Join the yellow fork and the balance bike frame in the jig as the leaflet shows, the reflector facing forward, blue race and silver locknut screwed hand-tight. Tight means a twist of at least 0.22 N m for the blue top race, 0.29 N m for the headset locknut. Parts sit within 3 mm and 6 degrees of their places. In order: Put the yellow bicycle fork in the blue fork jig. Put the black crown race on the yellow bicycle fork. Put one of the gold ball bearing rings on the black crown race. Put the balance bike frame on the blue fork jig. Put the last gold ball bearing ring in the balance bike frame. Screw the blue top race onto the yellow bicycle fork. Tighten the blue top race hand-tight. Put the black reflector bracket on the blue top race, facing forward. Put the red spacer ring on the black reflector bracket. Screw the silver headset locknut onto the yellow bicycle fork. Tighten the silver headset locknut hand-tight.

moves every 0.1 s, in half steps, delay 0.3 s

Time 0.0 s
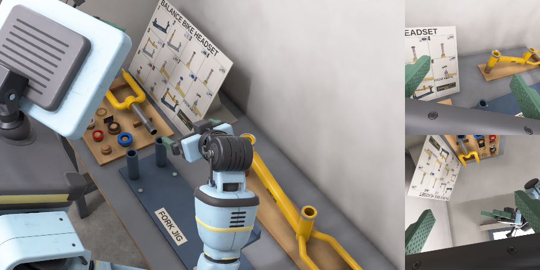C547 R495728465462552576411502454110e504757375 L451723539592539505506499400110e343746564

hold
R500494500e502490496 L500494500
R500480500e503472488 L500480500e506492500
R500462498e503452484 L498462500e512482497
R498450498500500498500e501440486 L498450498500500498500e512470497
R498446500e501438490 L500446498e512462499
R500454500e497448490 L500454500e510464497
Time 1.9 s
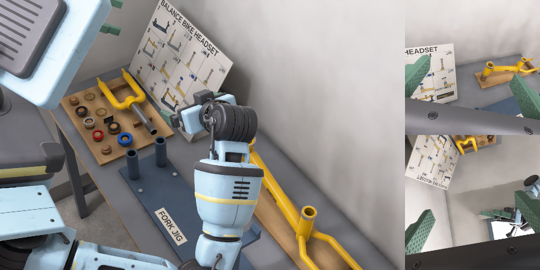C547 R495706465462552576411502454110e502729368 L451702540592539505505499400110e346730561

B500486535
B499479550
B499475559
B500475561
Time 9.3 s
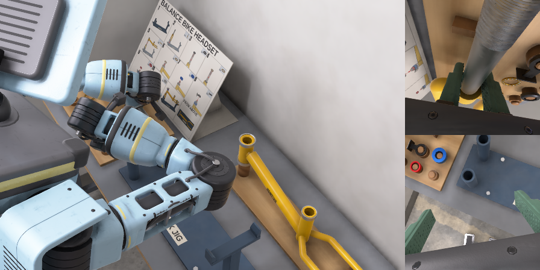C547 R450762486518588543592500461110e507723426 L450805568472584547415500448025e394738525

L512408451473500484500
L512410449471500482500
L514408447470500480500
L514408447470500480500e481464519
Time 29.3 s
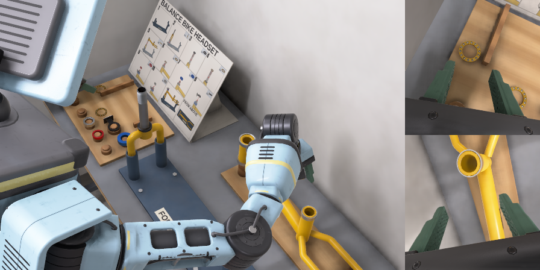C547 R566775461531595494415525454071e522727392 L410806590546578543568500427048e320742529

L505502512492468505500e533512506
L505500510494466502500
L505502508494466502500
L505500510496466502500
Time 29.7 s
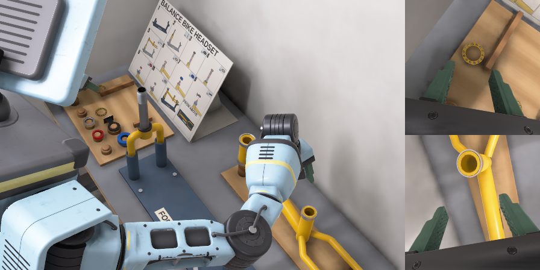C547 R566775461531595494415525454071e522727392 L411807592535581547582499442048e325745529

L505502510498466504500
L507502510498466504500
L505500510498466502500
L505500508500466502500
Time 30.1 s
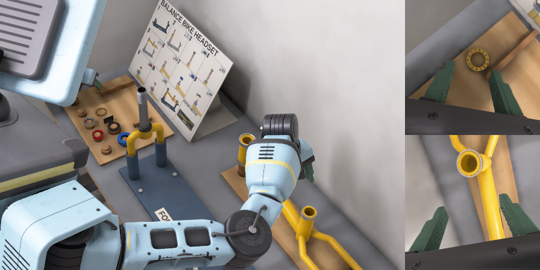C547 R566775461531595494415525454071e522727392 L412807594520584551594499466048e333748529

L505500508500466502500
L505502508502466502500e542498505
L507500508504466502500e543490511
L507500508504466502500e543488511
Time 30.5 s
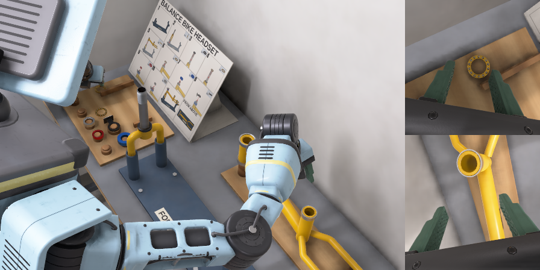C547 R566775461531595494415525454071e522727392 L413807596504584554600501491048e342751529

L505502508504466502500e545488509
L505500508506466502500e547486507
L505502508506466502500e548486504
L505502508508468501500e550484502
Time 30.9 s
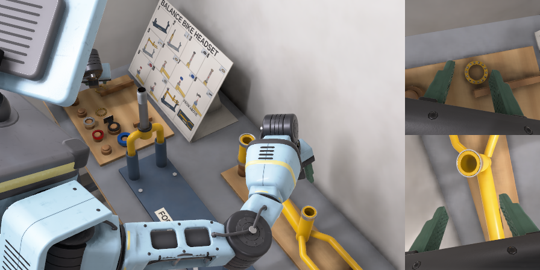C547 R566775461531595494415525454071e522727392 L414807598489582555598502518048e352750531

L505502508508470501500e548486500
L504498506506482500500e532490500
hold
hold
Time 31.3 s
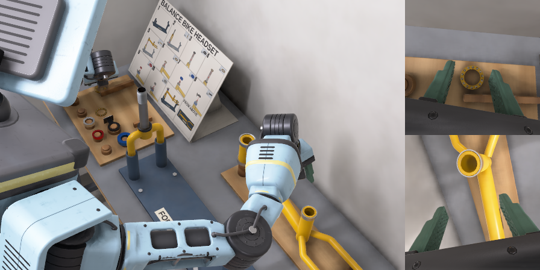C547 R566775461531595494415525454071e522727392 L415807599474579556591501542048e363747532

hold
L500518500500500502500
L500534502e514498499
L502536500e514492503
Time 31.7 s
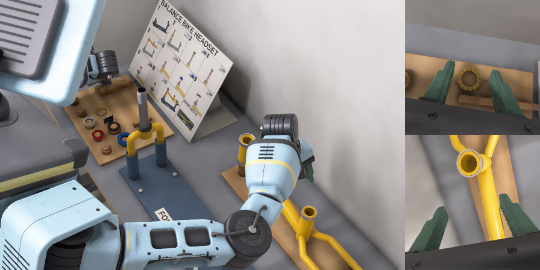C547 R566775461531595494415525454071e522726392 L416807600471578555588500547048e367746532

L500526500e512492501
L500516500
hold
hold
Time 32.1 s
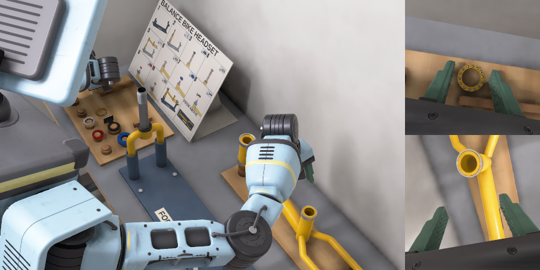C547 R566775461531595494415525454071e522727392 L416814600470578556588501547048e369746532

hold
L502502500
L502504502500502500460
L502504502500502498460
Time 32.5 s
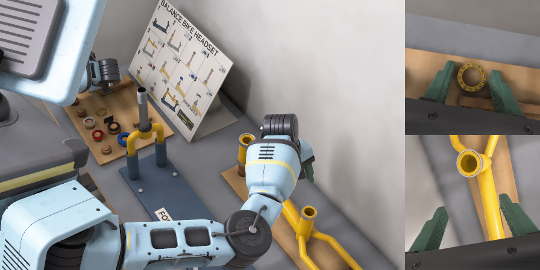C547 R566775461531595494415525454071e522727392 L416815600470578556588500547048e370745532

L500502500500500498460
L500502500500500500500
hold
hold
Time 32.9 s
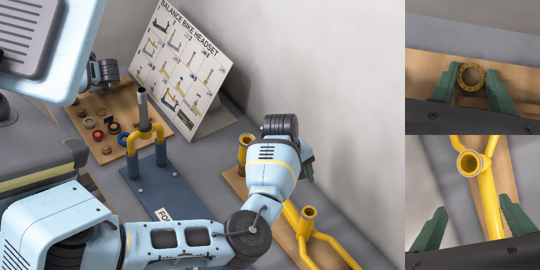C547 R566775461531595494415525454071e522727392 L416815600471578556589500546038e370745531

L502474498498502500500e485474519
L504446494498506498500e468458530
L509418483494514498500
L516404471490524501500
L520398466490530501500
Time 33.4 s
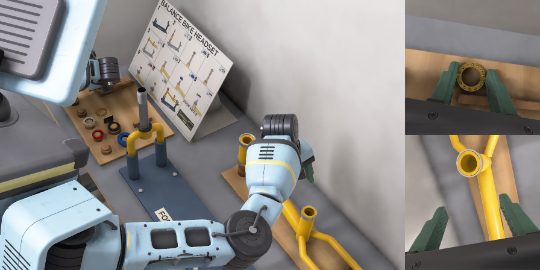C547 R566776461531595494415525454071e522727392 L417811600472578556590500545038e369743533

L522398466492530499500
L522396468492530499500
L522394466492530501500
L522396466494530500500
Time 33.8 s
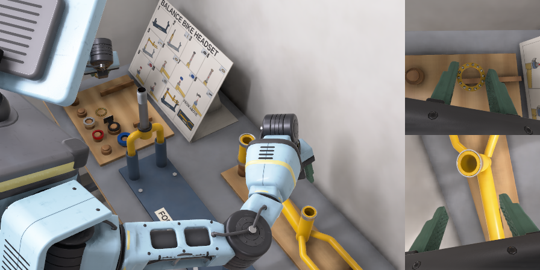C547 R566775461531595494415525454071e522727392 L419794595481581555595502530038e358734539

L522396466494532498500
L520396466494532498500
L520398466496530498500
L523402462498530498500e492460507
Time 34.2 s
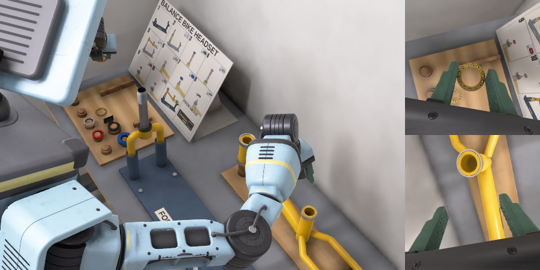C547 R566775461531595494415525454071e522727392 L425768586496584553600502504038e352725542

L527410456498532498500e498460506
L530422450500532498500e504468504
L532436443500530498500
L537448433500530498500
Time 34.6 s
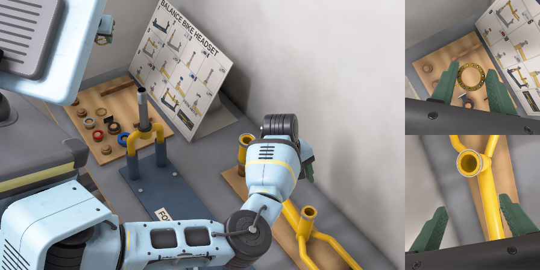C547 R566775461531595494415525454071e522727392 L429749579508586551599501483038e349716544

L540460425500530498500
L546474418502532496500
L548484412504532496500
L551492406504530496500
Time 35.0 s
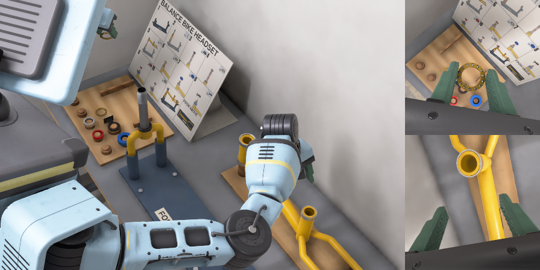C547 R566775461531595494415525454071e522726392 L436734566521586547592499460038e351710544

L553498402504530496500
L553500400506530496500e550498494
L553500400506530496500e554496492
L553500402506530496500e559500490
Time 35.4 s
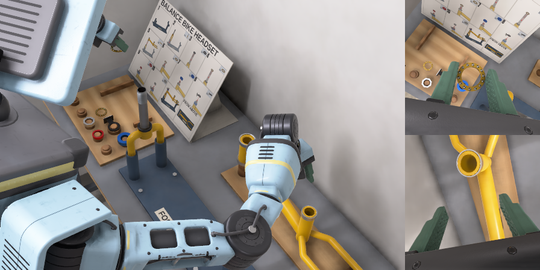C547 R566775461531595494415525454071e522726392 L448729544536584542578498437038e358710544

L551500404508528493500e561502485
L542506419506524496500
L532512441504518496500
L518522469502510498500
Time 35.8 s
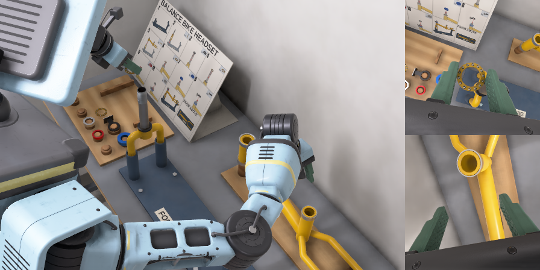C547 R566775461531595494415525454071e522727392 L460730522548580536561499421038e370710542

L505520492
L500512500
L498506500
hold
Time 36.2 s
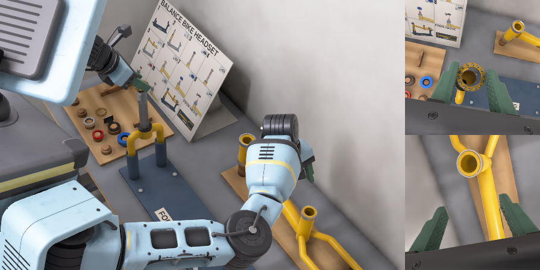C547 R566775461531595494415525454071e522727392 L466732511553578533552500415038e379712540

hold
L500502502
L500506504502500498500
L500512502
L500520500500500500500
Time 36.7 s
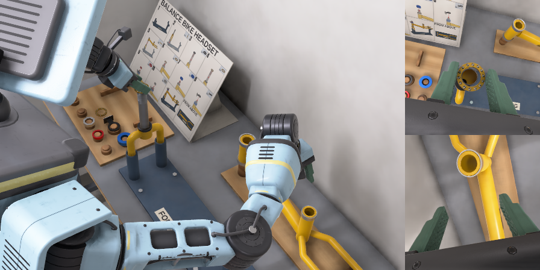C547 R566775461531595494415525454071e522727392 L465734511553578533552500415038e378713540

L500542500
L500564502
L500578502
L500582500e486540497
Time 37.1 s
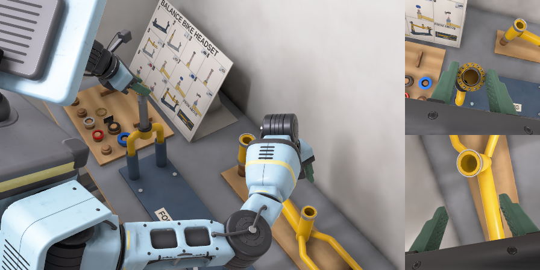C547 R566775461531595494415525454071e522727392 L466736511554577533552500415038e378715540

L500584500e486538495
L500580502
L500562502
L500544500
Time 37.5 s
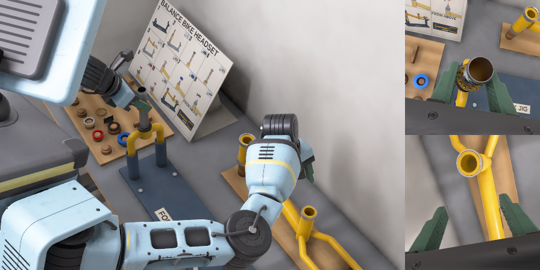C547 R566775461531595494415525454071e522727392 L465750511554578533552500415038e375723539

L500522500
hold
hold
L500500500500500500514
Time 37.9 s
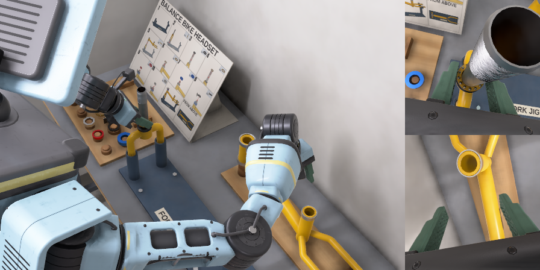C547 R566775461531595494415525454071e522727392 L465766511554578533552500415038e373731538

L500500500500500500511
hold
hold
hold
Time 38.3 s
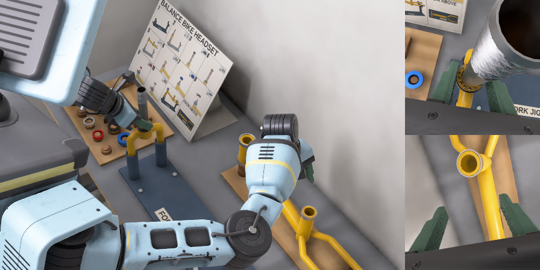C547 R566775461531595494415525454071e522727392 L465767511554577533552500415042e372731538

hold
hold
L471480482
L443456468500502500515
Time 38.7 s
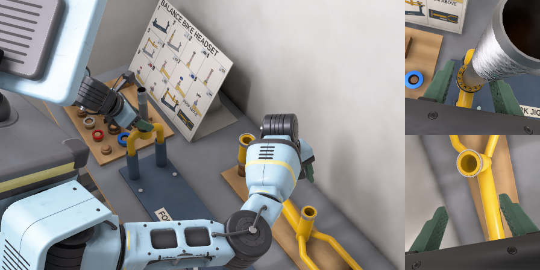C547 R566775461531595494415525454071e522727392 L465767511554577533552500415049e372731538

L446436478500508500500e471464516
L464424495500516500523e467450520
L474416506500520500500e461446521
L481410513500522498520
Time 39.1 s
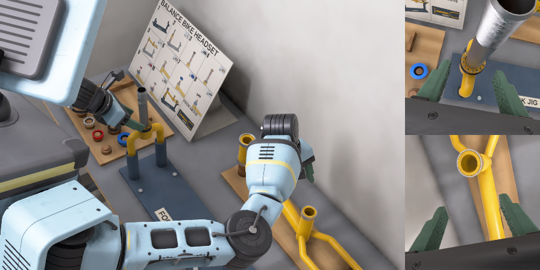C547 R566775461531595494415525454071e522727392 L459763508554577533552500414058e370730539

L485406515500524496500
L487408513500524498512
L495406510502524498500
L505406508502524496503
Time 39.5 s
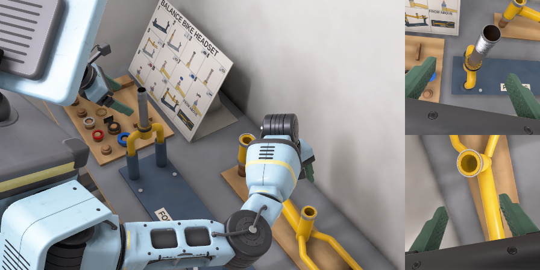C547 R566775461531595494415525454071e522726392 L452742509560576523537499407098e362718543

L512408505502524494500e494456502
L520408501502524494500
L526408498502524494500
L526414496502522494500
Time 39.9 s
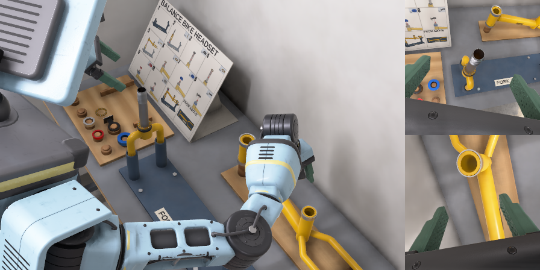C547 R566775461531595494415525454071e522727392 L452721511565575512519499402110e356709545

L516446497
L506482500
L500500500500500500500
L500502500
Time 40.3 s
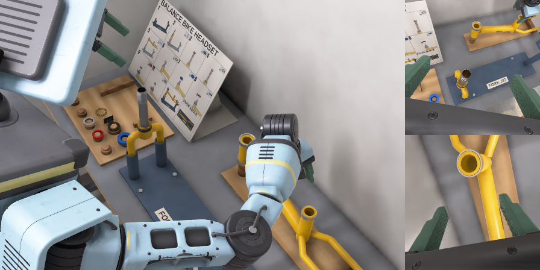C547 R566775461531595494415525454071e522727392 L457702511570572501502500400110e359700544

R498506504
R493534519500502500500
R488564529
R492580523498502500500
R499584508
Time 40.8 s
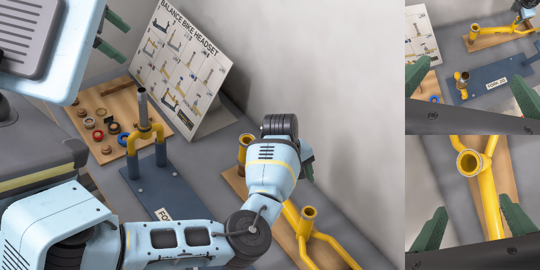C547 R566775461531595494415525454071e522727393 L457701511570572501502500400110e361699544

R502584498 L500500500
R503580492
R504562494
R502544500
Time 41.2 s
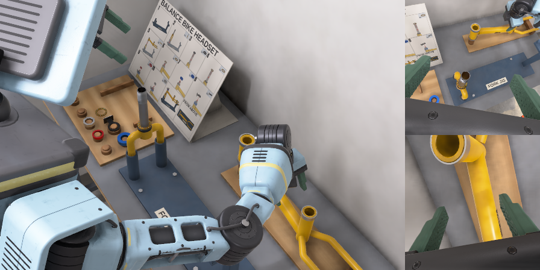C547 R564792466530595493414524455071e518733399 L457701511570572501502500400110e361699544

R500524500
R500510500
hold
R500500500
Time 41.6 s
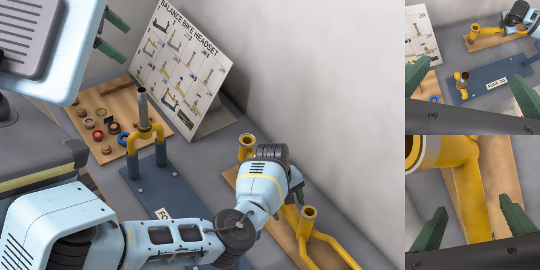C547 R565805465531595493414525455071e515738401 L457701511570572501502500400110e361699544

R500498500500500500460
R500500500500500500460
R500500500500500500460
R500500500500500500460
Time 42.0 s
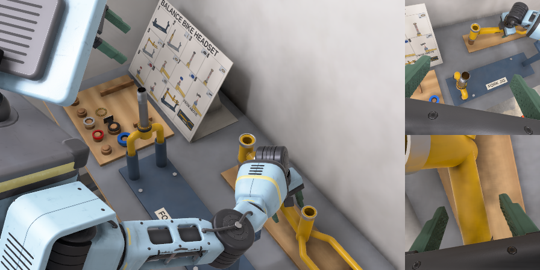C547 R565808464531595493414525455071e515739401 L457701511570572501502500400110e361699544

R500500500500500500460
R500500500500500500490
R500500500500500500490
R500500500500500500490
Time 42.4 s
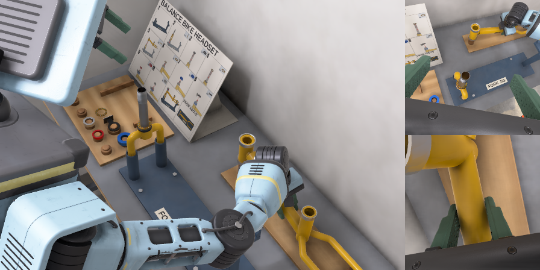C547 R565807464531595493414525455034e515739401 L457701511570572501502500400110e361699544

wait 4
R500494500
R500484500
R500466500
R500446502
R498430500
R496426498
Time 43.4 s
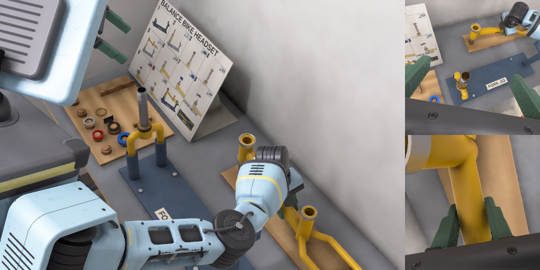C547 R565806464531595493414524455034e515739401 L458701511570572501502500400110e361699544

R489414491e516478475
R481404481e517478465
R478396476e521468460
R476394474e519464462
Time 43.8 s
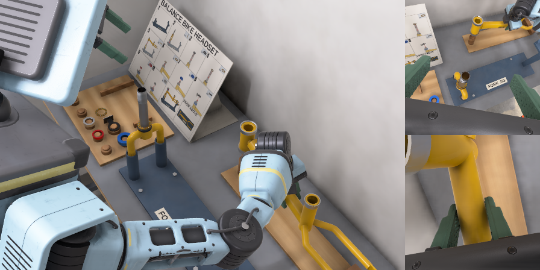C547 R564792464531595493414525455034e518734398 L458701511570572501502500400110e361699544

R476402474e516466469
R480416479e510470477
R485440485e507478485
R489460491e503488492
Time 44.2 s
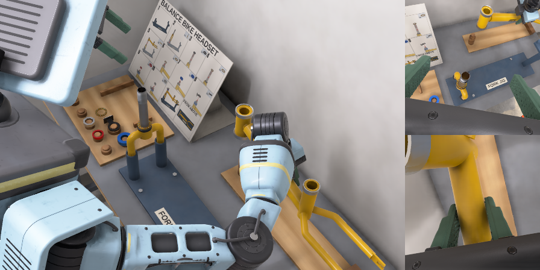C547 R559771459531595493414525455034e522728390 L458701511570572501502500400110e361699544

R494480496e502494496
Re502494498
R500494500
hold
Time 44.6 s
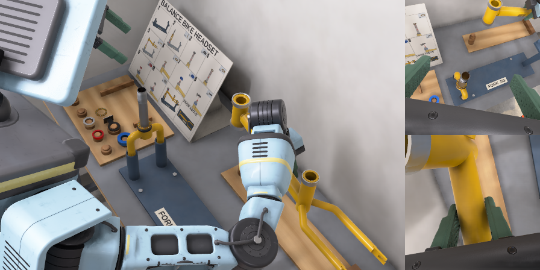C547 R556760456531595493414525455034e524723386 L458701511570572501502500400110e361699544

hold
hold
hold
R496494500
hold
